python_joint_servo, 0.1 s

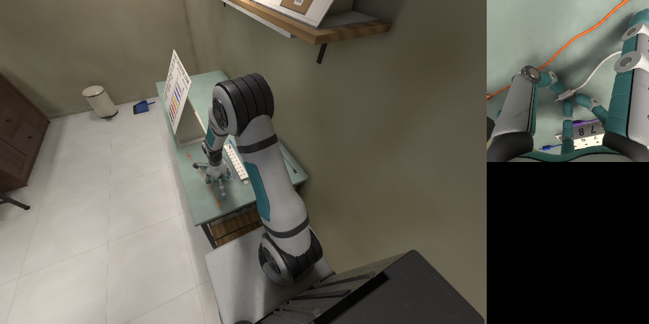R joints -7 33 116 0 31 85, 523 55 2, 0 0 -100, 20 -98 0, 25, tips 0 -21 132, 111 -36 131, 12 17 133, -12 17 132, -113 -37 129. Torso joints 640. Base. Head -25 51. Camera 11 155 780, 57 -27 -78, -42 -91 0
arm.servo_j([-0.115, 0.575, 2.029, 0.006, 0.538, 1.483])
arm.gripper.move(0.025)
arm.move_thumb(0.000, -0.021, 0.132)
arm.move_index(0.111, -0.036, 0.131)
arm.move_middle(0.012, 0.017, 0.133)
arm.move_ring(-0.012, 0.017, 0.132)
arm.move_little(-0.113, -0.037, 0.129)
torso.move(0.640)
base.move(0.000, 0.000, 0.000)
head.move(-0.438, 0.893)

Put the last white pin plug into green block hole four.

arm.servo_j([-0.116, 0.577, 2.032, 0.006, 0.532, 1.483])
arm.move_thumb(0.000, -0.020, 0.132)
arm.move_index(0.113, -0.037, 0.129)
arm.move_middle(0.012, 0.016, 0.133)
arm.move_little(-0.113, -0.037, 0.128)
